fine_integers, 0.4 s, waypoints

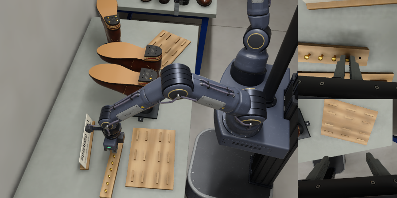R 441 -322 293, 0 1 -100, 1 -100 -1, 82. L 542 364 43, 0 0 -100, 12 -99 0, 9. Base. Camera 211 971 1189, 18 -61 -77, -96 -27 -1
44123,-32243,29269,-31359,-91,-39,8209,54225,36426,4299,31330,1955,-65,890,0,0,0

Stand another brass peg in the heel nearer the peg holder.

44127,-32237,29269,-31350,-118,-27,8209,53964,35379,9637,31324,1957,-72,0,7,-11,0
